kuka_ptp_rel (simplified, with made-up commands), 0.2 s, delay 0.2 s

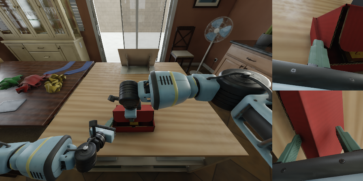R joints 120 10 -98 100 73 -83 2, 489 22 144, 30 -1 -95, 95 1 30, 75. L joints 81 48 -98 131 -23 -74 93, 476 138 84, 91 -20 -37, -21 -98 0, 0. Torso joints 389. Base. Head 0 42. Camera 202 0 559, 74 0 -67, 0 -100 0

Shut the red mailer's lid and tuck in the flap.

R: PTP_REL {A1 -1.41, A2 -0.18, A3 -0.45, A4 -1.30, A5 -0.14, A6 0.85, A7 -0.95}
R: GRIP(75.3)
